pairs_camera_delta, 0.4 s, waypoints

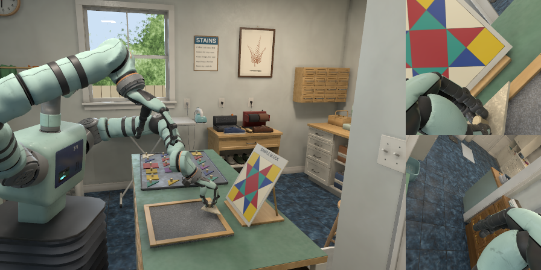R -110 5 671, -1 97 23, 91 11 -40, 81, tips 13 -10 103, 18 89 104, 3 90 105. L 26 258 1078, 5 97 22, -96 10 -24, 6, tips 13 -28 104, 20 -46 105, 5 -49 105. Base. Camera 1447, 1 -97 -23

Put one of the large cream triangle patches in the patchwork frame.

R: position x=+0 y=+0 z=+0 rotation rx=-0.1 ry=+0.0 rz=+0.0 thumb thumb_x=+0 thumb_y=+0 thumb_z=+0 | L: position x=-1 y=+4 z=+1 grip=-2 thumb thumb_x=+0 thumb_y=-1 thumb_z=+0 index index_x=+0 index_y=+1 index_z=-1 middle middle_x=+0 middle_y=+0 middle_z=+0 | base forward=+0 left=+0 turn_left=+0.0
